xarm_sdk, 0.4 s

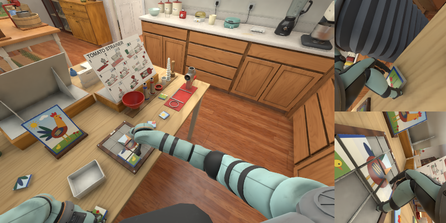R 527 26 26, 26 -25 -93, 71 70 1, 41, tips 12 2 105, 13 75 105, 5 37 57. L 223 211 13, 25 -15 -96, 51 86 0, 31, tips 13 -10 105, 13 -70 106, 5 -38 52. Base. Camera 103 -17 645, 67 -17 -72, -23 -97 1
right.set_servo_cartesian([527.1, 26.1, 26.0, 179.6, 21.2, 134.4])
right.set_gripper_position(431)
right.move_thumb(12.2, 2.3, 104.6)
right.move_index(12.5, 74.8, 105.3)
right.move_middle(5.3, 36.8, 56.7)
left.set_servo_cartesian([222.6, 211.0, 12.5, -179.9, 16.9, 149.6])
left.set_gripper_position(331)
left.move_thumb(12.8, -9.8, 104.6)
left.move_index(12.9, -69.5, 105.6)
left.move_middle(5.1, -38.0, 52.3)
base.move(0.0, 0.0, 0.0)

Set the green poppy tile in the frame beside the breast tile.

right.set_servo_cartesian([527.0, 26.2, 26.0, 179.6, 21.2, 134.4])
right.set_gripper_position(426)
right.move_thumb(12.3, 2.9, 104.6)
right.move_index(12.6, 75.5, 105.2)
right.move_middle(5.2, 36.8, 61.1)
left.set_servo_cartesian([224.6, 209.1, 21.0, -179.9, 16.8, 149.9])
left.set_gripper_position(167)
left.move_thumb(13.6, -20.1, 103.5)
left.move_index(13.8, -59.0, 104.7)
left.move_middle(5.2, -38.0, 52.2)
base.move(0.0, 0.1, 0.0)
